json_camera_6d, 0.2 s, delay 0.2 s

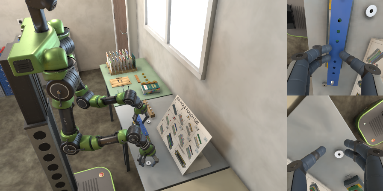R 24 394 1256, 2 82 57, -97 -11 20, 38, tips 0 -28 145, 12 27 146, -12 27 146. L -20 184 1488, -1 83 56, 95 -17 27, 16, tips 0 17 143, 12 -16 145, -12 -16 145. Base. Camera 1935, -2 -82 -57
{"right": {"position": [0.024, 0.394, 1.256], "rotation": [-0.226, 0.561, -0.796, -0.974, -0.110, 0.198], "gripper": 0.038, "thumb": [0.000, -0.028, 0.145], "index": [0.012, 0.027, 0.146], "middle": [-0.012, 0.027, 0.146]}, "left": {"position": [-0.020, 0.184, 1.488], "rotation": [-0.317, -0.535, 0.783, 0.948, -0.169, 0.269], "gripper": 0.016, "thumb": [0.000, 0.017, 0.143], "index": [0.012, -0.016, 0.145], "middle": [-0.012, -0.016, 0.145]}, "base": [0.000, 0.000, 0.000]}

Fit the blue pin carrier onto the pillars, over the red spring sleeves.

{"right": {"position": [0.025, 0.394, 1.256], "rotation": [-0.226, 0.561, -0.797, -0.974, -0.110, 0.199], "gripper": 0.038, "thumb": [0.000, -0.028, 0.145], "index": [0.012, 0.027, 0.146], "middle": [-0.012, 0.027, 0.146]}, "left": {"position": [-0.022, 0.187, 1.489], "rotation": [-0.317, -0.536, 0.782, 0.948, -0.167, 0.270], "gripper": 0.001, "thumb": [0.000, -0.002, 0.134], "index": [0.012, 0.000, 0.139], "middle": [-0.012, 0.000, 0.139]}, "base": [0.000, 0.000, 0.000]}
